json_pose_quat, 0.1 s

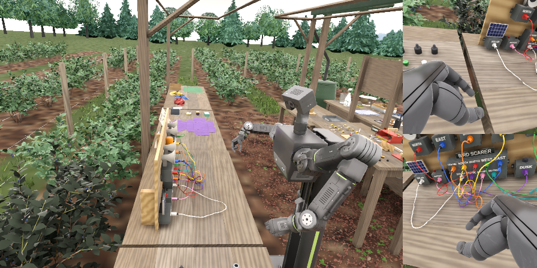R 278 -370 1022, -5 77 -64, 97 -11 -21, 11, tips 12 23 104, 12 57 105, 5 36 62, -8 34 55, -18 33 50. L 271 368 1022, -5 -75 -66, -98 -9 17, 11, tips 13 -23 105, 13 -57 106, 5 -37 62, -9 -33 55, -18 -33 50. Base. Camera 654 1234 1739, -7 -93 -35, -100 6 5
{"right": {"position": [0.278, -0.370, 1.022], "rotation": [0.348, -0.703, -0.569, -0.246], "gripper": 0.011, "thumb": [0.012, 0.023, 0.104], "index": [0.012, 0.057, 0.105], "middle": [0.005, 0.036, 0.062], "ring": [-0.008, 0.034, 0.055], "little": [-0.018, 0.033, 0.050]}, "left": {"position": [0.271, 0.368, 1.022], "rotation": [0.333, 0.695, -0.588, 0.245], "gripper": 0.011, "thumb": [0.013, -0.023, 0.105], "index": [0.013, -0.057, 0.106], "middle": [0.005, -0.037, 0.062], "ring": [-0.009, -0.033, 0.055], "little": [-0.018, -0.033, 0.050]}, "base": [0.000, 0.000, 0.000]}

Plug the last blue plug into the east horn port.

{"right": {"position": [0.270, -0.374, 1.021], "rotation": [0.335, -0.696, -0.586, -0.244], "index": [0.013, 0.057, 0.105], "middle": [0.005, 0.037, 0.063], "ring": [-0.008, 0.035, 0.055]}, "left": {"index": [0.013, -0.056, 0.106], "middle": [0.005, -0.036, 0.063], "little": [-0.017, -0.033, 0.050]}}
